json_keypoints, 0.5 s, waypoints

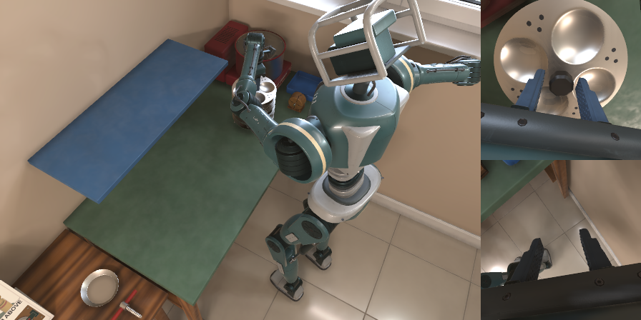R 226 -443 98, 35 -4 -94, -13 -99 -1, 51. L 516 -102 214, -1 -1 -100, -92 39 1, 44. Base. Camera -276 744 1242, 43 -41 -80, -70 -72 0
{"right": {"points": [183.7, -438.2, 210.8, 230.4, -407.6, 98.8, 221.0, -478.0, 98.1]}, "left": {"points": [517.5, -101.1, 334.3, 486.1, -89.6, 214.6, 545.4, -114.4, 213.9]}, "base": [0.0, 0.0, 0.000]}

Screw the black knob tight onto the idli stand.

{"right": {"points": [183.9, -438.2, 210.6, 230.6, -407.6, 98.6, 221.2, -478.0, 98.0]}, "left": {"points": [517.3, -100.7, 334.2, 492.5, -97.9, 214.4, 539.1, -105.7, 213.9]}, "base": [-0.1, 0.1, 0.000]}
